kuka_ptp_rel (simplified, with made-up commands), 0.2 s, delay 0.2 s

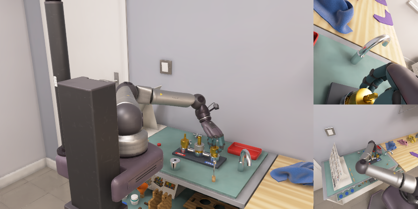R joints -41 91 -78 82 52 68 80, 563 -102 88, 1 0 -100, -33 -94 0, 33, tips 14 22 124, 24 70 125, 5 71 125, -10 43 56, -22 42 51. Torso joints 736. Base. Camera -607 -609 724, 77 56 -32, 58 -81 -1

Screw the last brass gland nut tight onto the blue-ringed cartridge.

PTP_REL {A1 2.04, A2 -0.19, A3 -0.06, A4 -2.66, A5 0.73, A6 4.06, A7 5.08}
GRIP(28.2)
SET_thumb({thumb_x -3.0, thumb_y -31.1, thumb_z 9.0})
SET_index({index_x 2.1, index_y 17.0, index_z 4.0})
SET_middle({middle_x 0.1, middle_y 16.0, middle_z 5.1})
SET_torso({t1 -2.2})
